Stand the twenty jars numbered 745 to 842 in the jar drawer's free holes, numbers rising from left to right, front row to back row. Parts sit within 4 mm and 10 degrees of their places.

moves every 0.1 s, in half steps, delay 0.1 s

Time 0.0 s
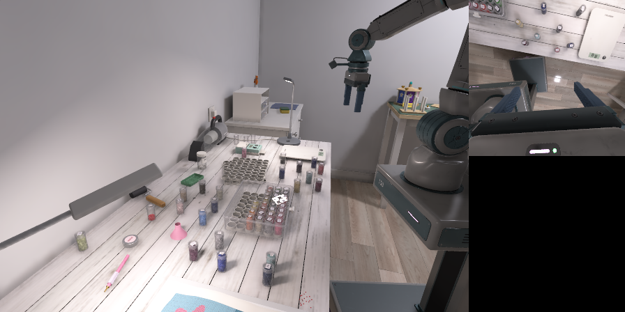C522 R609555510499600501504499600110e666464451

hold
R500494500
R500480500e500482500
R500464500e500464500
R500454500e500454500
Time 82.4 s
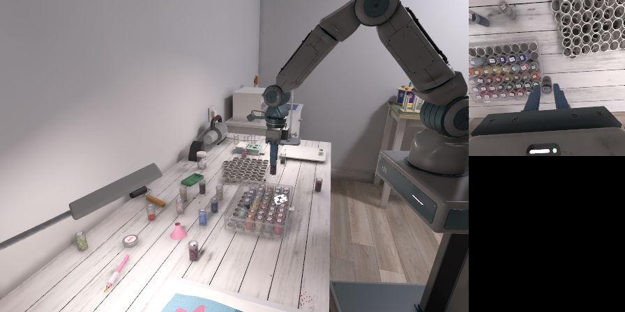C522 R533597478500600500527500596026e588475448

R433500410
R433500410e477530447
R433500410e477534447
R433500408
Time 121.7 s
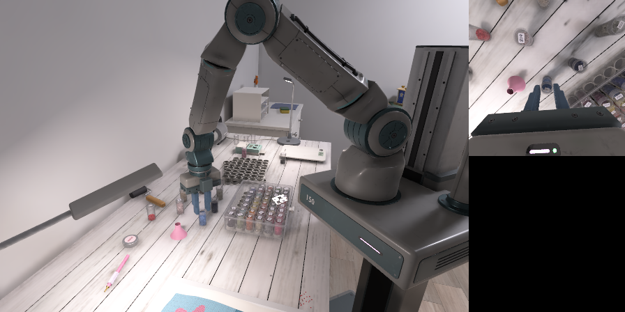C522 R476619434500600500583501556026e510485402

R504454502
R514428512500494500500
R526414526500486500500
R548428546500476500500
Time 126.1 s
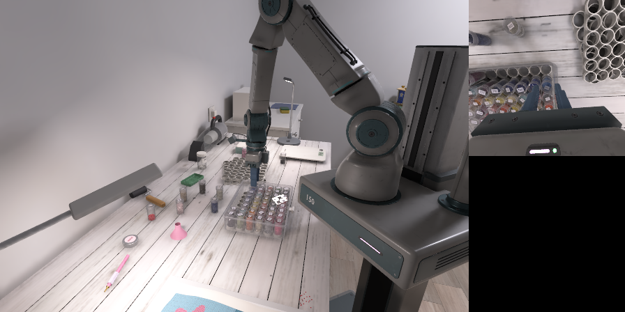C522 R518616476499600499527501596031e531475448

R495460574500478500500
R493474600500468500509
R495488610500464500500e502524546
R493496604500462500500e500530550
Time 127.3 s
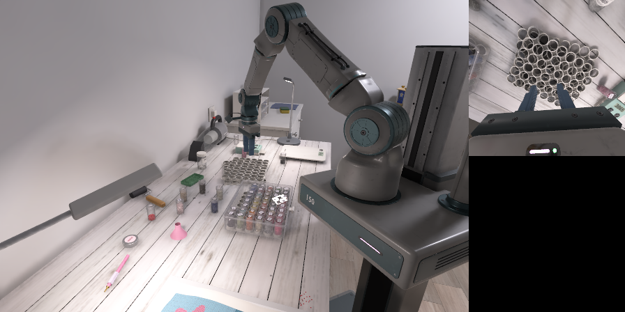C522 R515607529500600500457500590040e537487470

R493500592500462500500
R493502596500462502500
R495504604502462502500
R491508604502464500500
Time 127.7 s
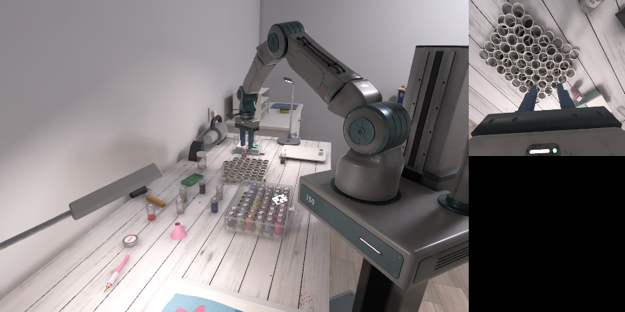C522 R513607549500600500433500575040e541499482

R491514600502468500500
R493520580502476502500
R498522552502488502500
R496518526502496500500
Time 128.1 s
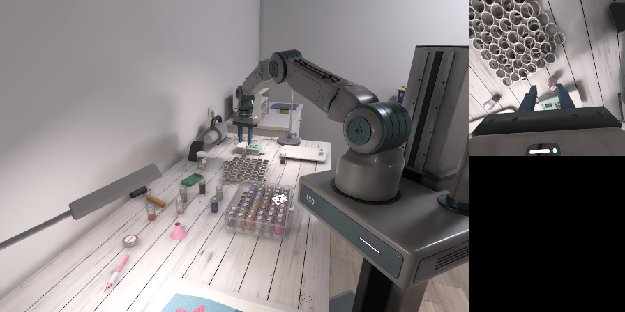C522 R512610569500600500418500557040e544519493

R496512510
R498506504500500500500
hold
hold
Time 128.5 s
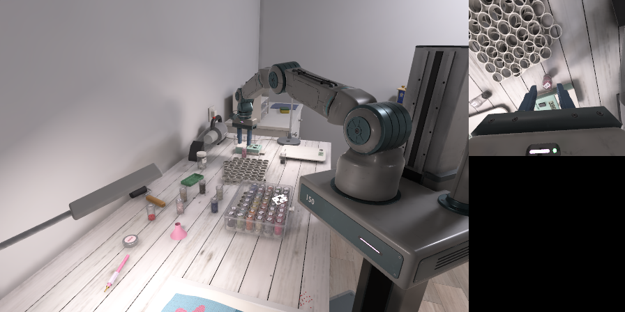C522 R512613572500600501417500556040e544527495

hold
hold
hold
R500510500
R500520502
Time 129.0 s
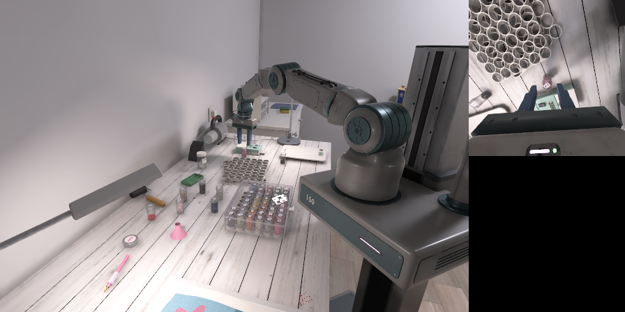C522 R511613572500600500417499556040e544527495

R500524502
R500520502
R500514500
R500508500
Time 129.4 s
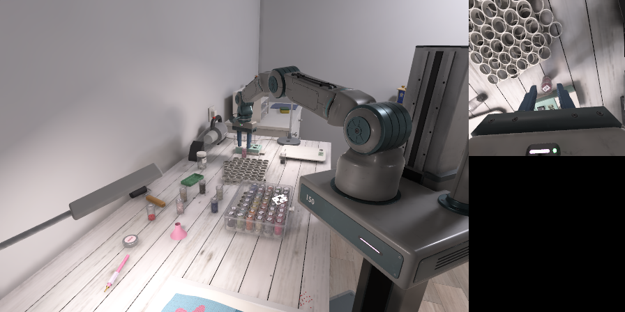C522 R511617573500600500417499556040e544530496

hold
hold
R500500500500500500483
hold
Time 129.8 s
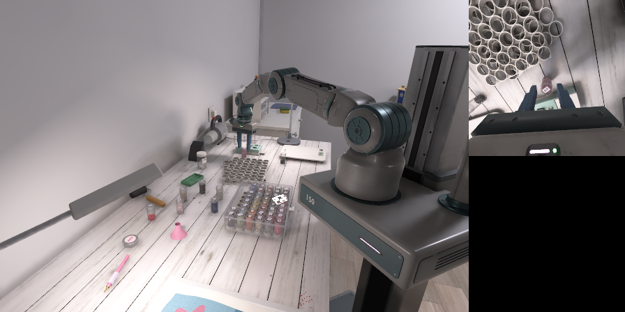C522 R511618573500600500417499556040e544531496

hold
hold
R502496498
R502478498500500500496
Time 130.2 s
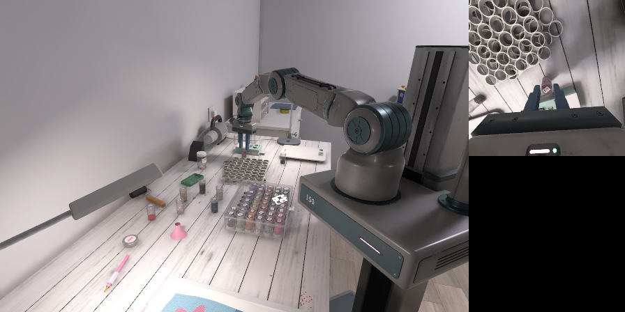C522 R511618573500600500417499556026e544531496

R500454496
R498428484500502500500
R496416466500508500500
R495422438500514500500e486384452
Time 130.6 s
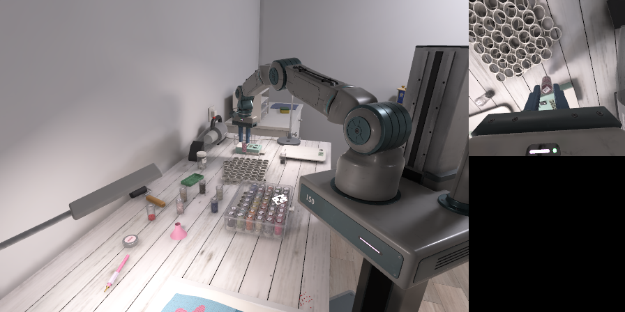C522 R511608571499600501418499557026e544523494

R493442414500520500500
R493466398500526500500
R493484392498528500500
R493496390498530498500
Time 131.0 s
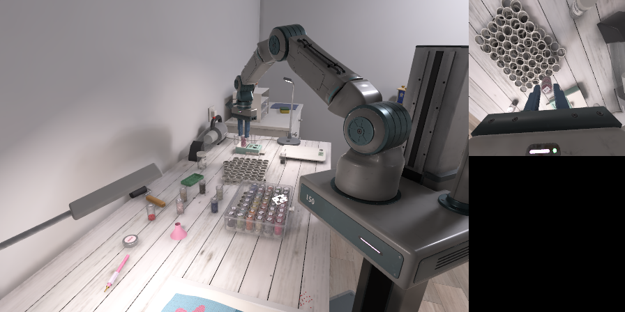C522 R510597552499600501428498569026e542499482

R491498388498532498500
R491500388498534500500
R493500390498536500500
R493500390498536500500
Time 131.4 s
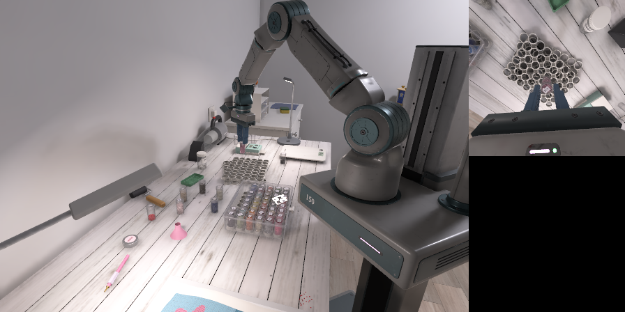C522 R508597529499600501446499584026e539484468

R491500390500536498500
R491498390500536498500
R489498390498536500500
R491500390498536500500
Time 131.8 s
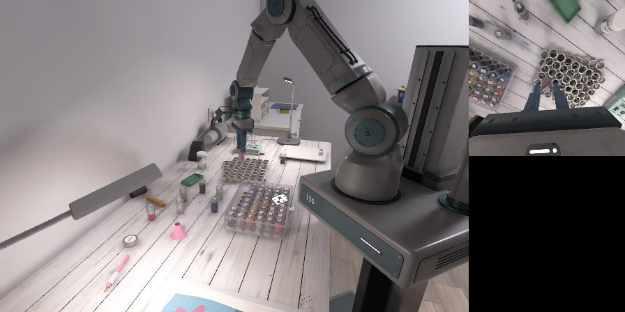C522 R506597506500600501470499595026e536475454

R493500390500536500500
R491500390500534500500e491476426
R491500390498534500500e493478428
R491500390498532498500e497480432
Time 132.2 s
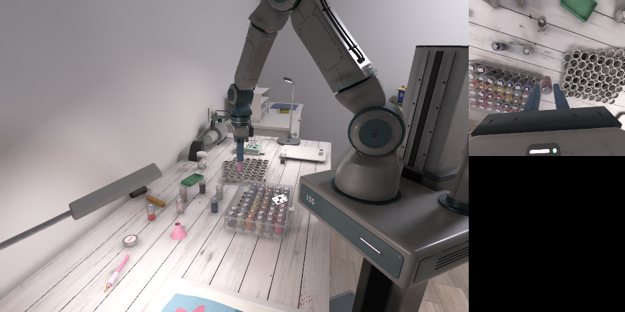C522 R505597486499600501493499600026e535469440

R491500390500530498500
R491502390500528500500
R491506392500526500500
R493514404498520500500
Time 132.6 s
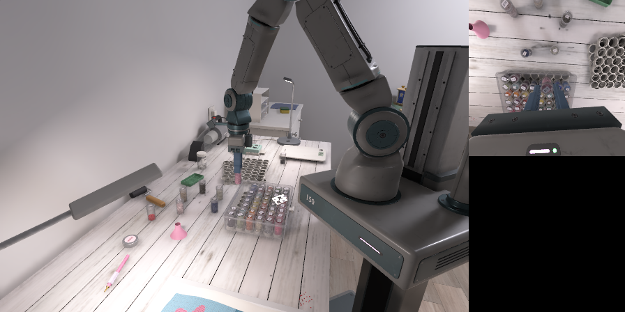C522 R503597460500600501517500598026e535465425

R493518418498516500500
R494520444
R498518468500504500500
R500514488
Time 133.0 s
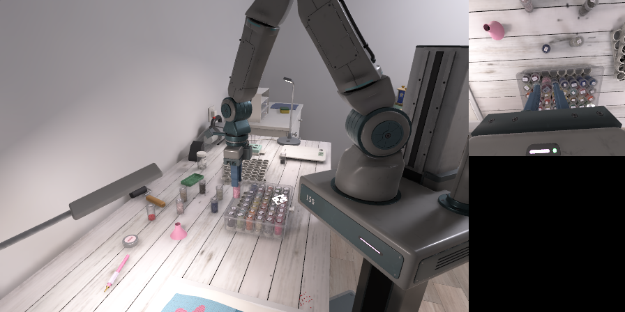C522 R502601444500600500527500596026e533465417

R500510496
hold
hold
hold
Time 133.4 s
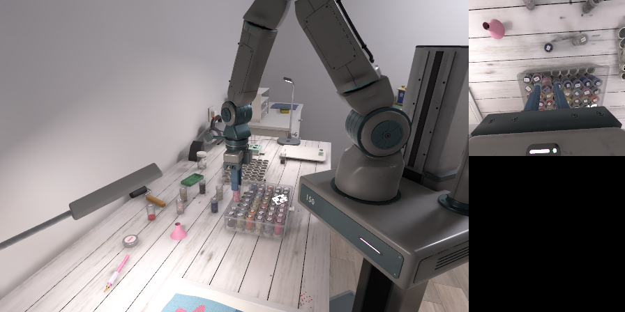C522 R502603443500600500527500596026e532466417

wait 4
R498516502
R498534502502500500500
R500548502
R502550500
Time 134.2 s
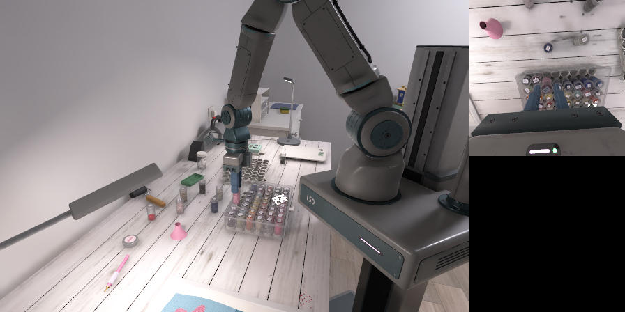C522 R502606444500600500527500596026e529468418

R502542500
R500530500
R498520500
R500512500
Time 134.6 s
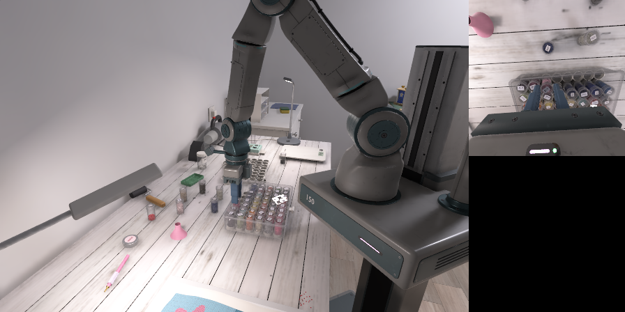C522 R502615444500600501527499596026e523473424

R500506500
hold
hold
hold
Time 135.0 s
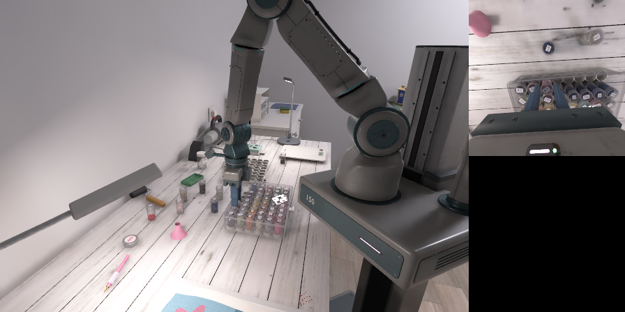C522 R502617444500600501527499596026e522474425

R500500500500500500510
R500500500500500500505
hold
hold
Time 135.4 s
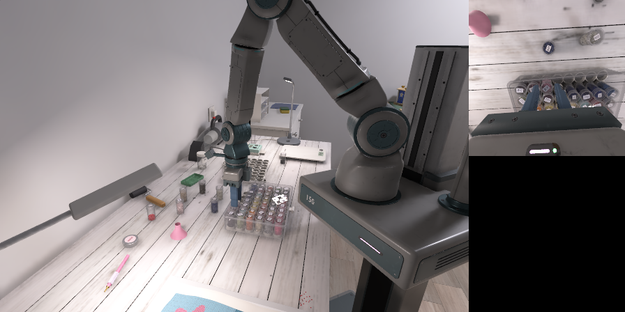C522 R502617444500600501527499596031e522474425

R496488500
R490468502
R468460506
R434468509
R404482513500500500509
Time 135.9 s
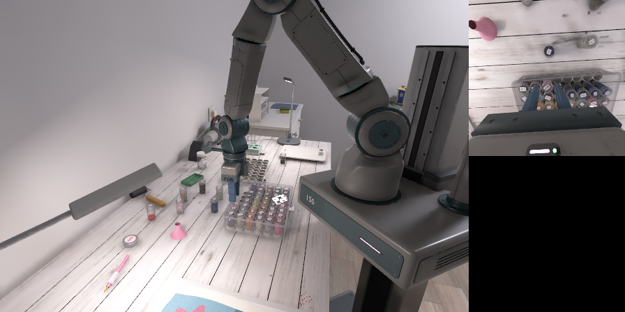C522 R499612444500600501527499596031e524472421

R392494513
R392500513e452544480
R392500513e452548486
R398502513498498500500e456548494
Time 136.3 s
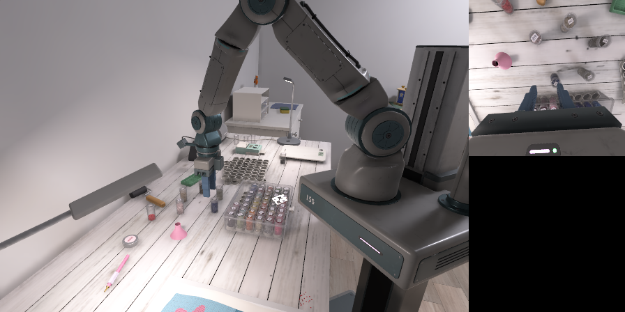C522 R480609446500600501527499596040e516478415

R408508513
R430512509
R458516506
R480514502
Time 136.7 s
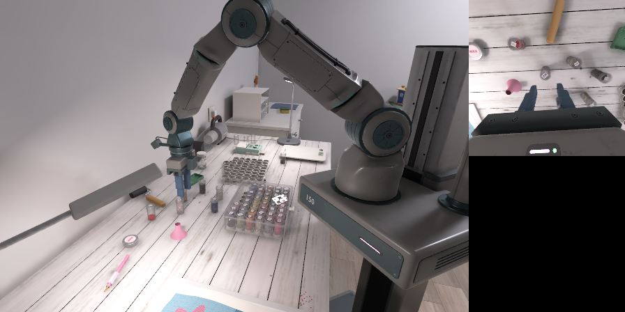C522 R459611449501600500526500596040e508488415

R492510502
R496506500
R500504500
hold
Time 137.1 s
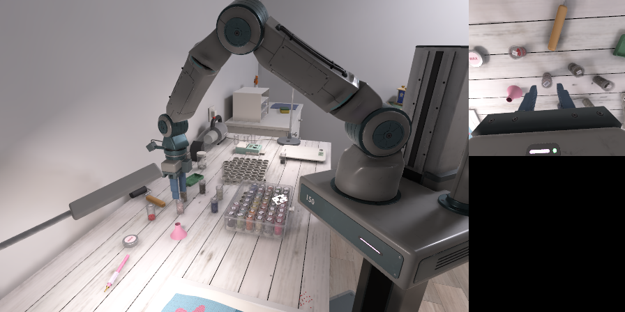C522 R456613449500600500526500596040e506491415

hold
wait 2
R500510500
R498520502
R498522502
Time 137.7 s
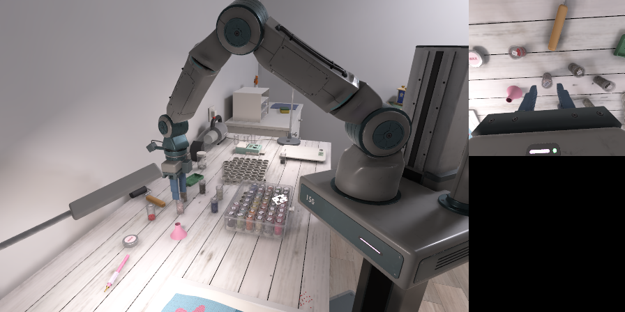C522 R456613449500600500526500596040e505491415

R498518502
R500514500
R500508500
hold
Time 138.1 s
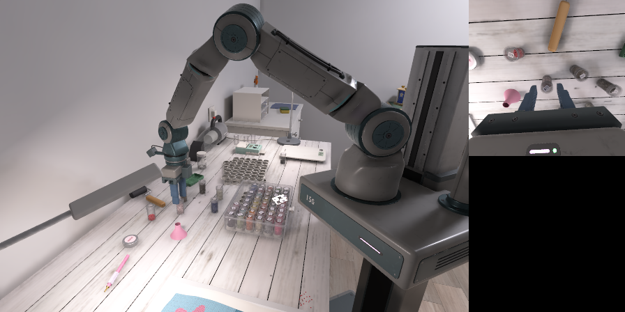C522 R455618449500600500526500596040e504494416

hold
R500500500500500500483
hold
hold
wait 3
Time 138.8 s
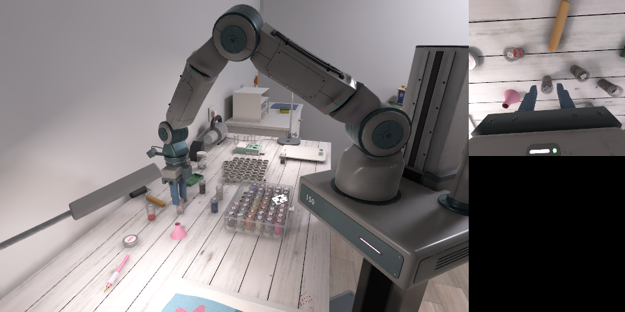C522 R455618449500600500526500596040e504494416

hold
hold
R500488500500500500496
R502468500
R510442500
